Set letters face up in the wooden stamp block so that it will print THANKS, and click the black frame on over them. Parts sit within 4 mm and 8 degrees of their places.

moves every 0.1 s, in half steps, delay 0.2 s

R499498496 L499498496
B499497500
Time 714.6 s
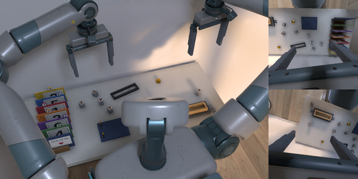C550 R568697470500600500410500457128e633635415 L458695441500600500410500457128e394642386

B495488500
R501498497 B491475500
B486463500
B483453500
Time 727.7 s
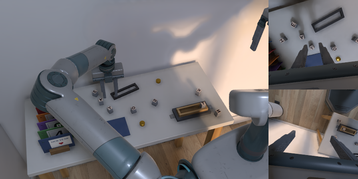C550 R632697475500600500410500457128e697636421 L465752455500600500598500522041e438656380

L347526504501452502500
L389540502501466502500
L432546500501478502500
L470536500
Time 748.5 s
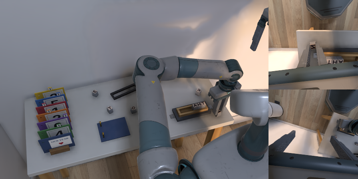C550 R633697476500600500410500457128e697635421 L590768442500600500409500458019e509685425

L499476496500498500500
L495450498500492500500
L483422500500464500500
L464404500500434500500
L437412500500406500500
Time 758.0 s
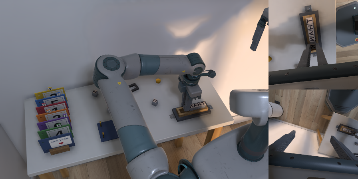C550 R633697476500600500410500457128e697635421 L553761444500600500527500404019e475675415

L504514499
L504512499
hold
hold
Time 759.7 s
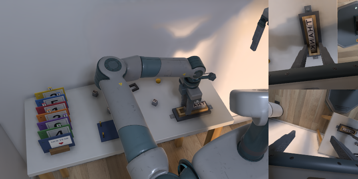C550 R632697475500600500410500457128e697635421 L554764444500600501527501404041e476677416

L415430529500452500500
L375448543500428500500e420466451
L352474550499416498500e412484448
L351502551500414500500e421502453
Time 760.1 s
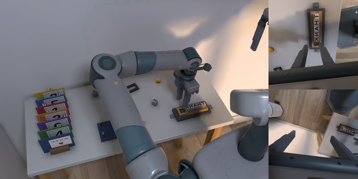C550 R633697475500600500410500457128e697635421 L546755447500600501542501409041e472672413

L364522548500424500500e435518463
L403540533500446500500e456524477
L443544519500468500500e475524489
L475534507501484502500e491520499
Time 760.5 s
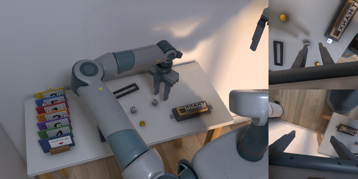C550 R632697475500600500410500457128e697635421 L524755455500600500578500437041e458671405

L490518501
hold
hold
hold
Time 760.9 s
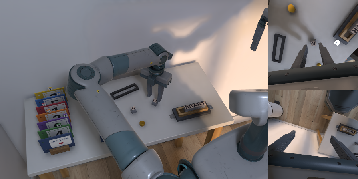C550 R633697476500600500410500457128e697636420 L519760457500600500584500445041e455674404

L499518496
L499536496
L499548496
L499544498
L499528498
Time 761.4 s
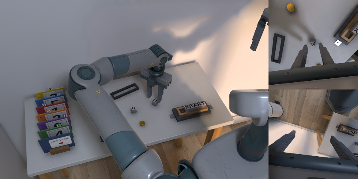C550 R633697475500600500410500457128e697636421 L519762457499600500584500445041e455675404

hold
hold
hold
hold
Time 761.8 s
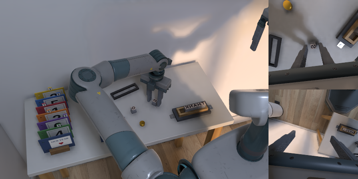C550 R632697476500600500410500457128e697636421 L519768457499600500584500445041e455679405

L499498498500500500460
hold
hold
hold
L499486496
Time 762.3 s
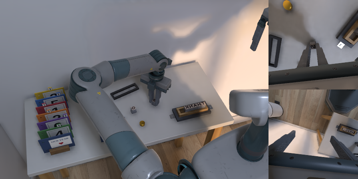C550 R632697476500600500410500457128e697636421 L519768457499600500584500445019e455679405

L499466496502502499500
L508436493502512499500
L522408484500530500500
L550402468500552500500
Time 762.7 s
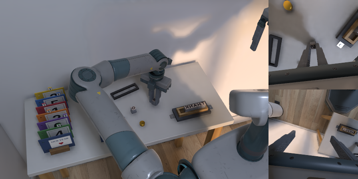C550 R632697476500600500410500457128e697636421 L519767457499600500584500445019e455678405

L584418448500572500500e538450512
L610450433500582500500
L623484426498582501500
L611512435497570499500
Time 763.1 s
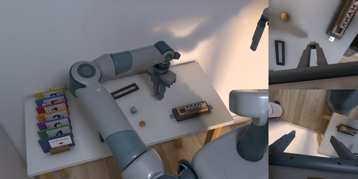C550 R632697475500600500410500457128e697636420 L525753453500600501569501428019e457670404

L585536452497554499500
L556546472499534498500
L532546487
L517534494
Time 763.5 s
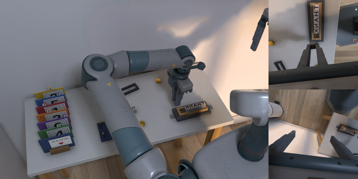C550 R633697476500600499410500457128e697635421 L543753443499600500534500406019e467669410

L507520496
hold
hold
hold
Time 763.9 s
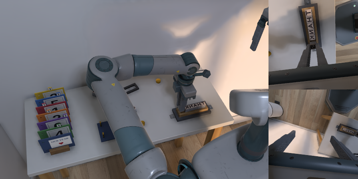C550 R632697476500600500410500457128e697635421 L547759442500600500527500404019e470674412

hold
L500500500
L504502501
L507504502
L507508502
L504510501
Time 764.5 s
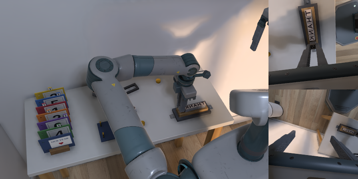C550 R632697475500600500410500457128e697635421 L548760442500600500527500404019e470674412

L502512499
L499514498
L499514498
L499514498
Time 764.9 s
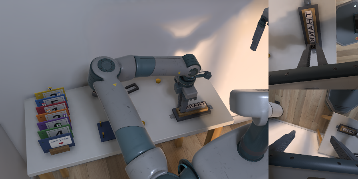C550 R633697476500600500410500457128e697635421 L549762442500600500527500404019e471675413

L499512498
hold
hold
hold
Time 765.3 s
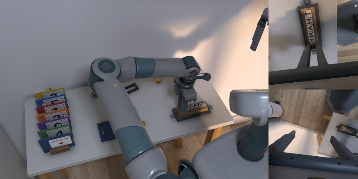C550 R632697475500600500410500457128e697635421 L549764442500600500527500404019e471677414

L499500498500502500540
L499500498500502500540
L499500498500500500540
L499498498500500500512
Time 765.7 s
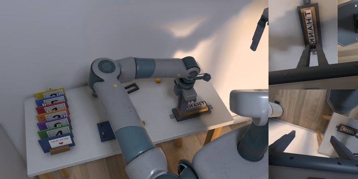C550 R632697475500600500410500457128e697635421 L549764442500600500527500404036e471677414

hold
hold
L499486496
L499464496
L481442506502498499500
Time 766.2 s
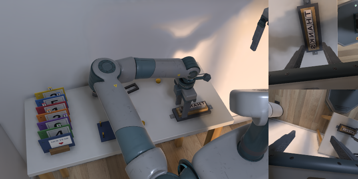C550 R632697475500600500410500457128e697635421 L549765443500600500527500404064e471677414

L450430526500494500500
L412438545500490500500
L382454562500488500500e435484459
L363474570500486500500e431500458
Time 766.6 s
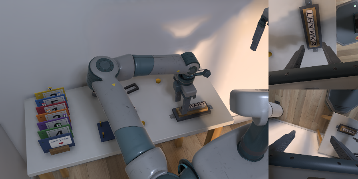C550 R633697476500600500410500457128e697635421 L546758444500600500528500404064e469673412

L354488575500486500500e436508461
L353494576500484500500e441514463
L351498576501484502500
L351500576501484502500
